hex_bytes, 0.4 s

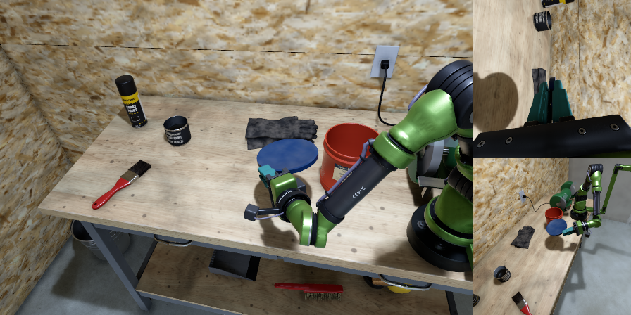R 24 553 535, -34 24 91, -14 -97 21, 9. Camera 737, -6 68 73, 100 8 0

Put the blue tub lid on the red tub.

3868918B06A84CB861FFF
